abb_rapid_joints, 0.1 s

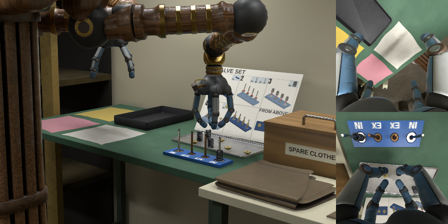R joints 58 95 -104 114 89 -75 11, 611 -301 948, -1 0 -100, 71 70 -1, 38, tips 0 -28 179, 29 0 179, 0 29 179, -29 0 179. L joints -61 91 82 119 -95 -97 31, 587 199 1094, 0 0 -100, 0 -100 0, 195, tips 0 110 179, 110 0 179, 0 -110 179, -110 0 179. Torso joints 334. Base. Camera -951 -1441 1377, 74 64 -20, 66 -75 0
T_ROB_R: MoveAbsJ [58.4,95.4,-104.4,114.2,89.2,-75.2,10.6], vmax, fine, tool0;
T_ROB_R: g_MoveTo 37.6;
T_ROB_R: Set_thumb [0.0,-28.4,178.9];
T_ROB_R: Set_index [29.0,0.4,179.2];
T_ROB_R: Set_middle [-0.1,28.8,178.8];
T_ROB_R: Set_ring [-28.8,0.0,178.9];
T_ROB_L: MoveAbsJ [-60.5,91.4,81.8,119.4,-94.9,-96.5,30.5], vmax, fine, tool0;
T_ROB_L: g_MoveTo 195.4;
T_ROB_L: Set_thumb [0.0,109.7,178.9];
T_ROB_L: Set_index [109.8,0.0,178.8];
T_ROB_L: Set_middle [0.0,-109.8,178.8];
T_ROB_L: Set_ring [-109.8,0.0,178.8];
Set_torso [334.4];
Set_base [0.0,0.0,0.0];

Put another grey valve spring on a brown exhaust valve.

T_ROB_R: MoveAbsJ [55.2,95.0,-105.6,111.8,88.7,-74.0,11.4], vmax, fine, tool0;
T_ROB_R: g_MoveTo 37.7;
T_ROB_R: Set_thumb [0.0,-28.5,178.9];
T_ROB_R: Set_index [28.7,0.4,178.6];
T_ROB_R: Set_middle [-0.1,29.4,179.4];
T_ROB_R: Set_ring [-29.3,0.0,179.5];
T_ROB_L: MoveAbsJ [-60.5,91.8,81.2,119.2,-95.5,-96.9,30.5], vmax, fine, tool0;
Set_torso [328.1];
Set_base [0.1,0.1,0.0];
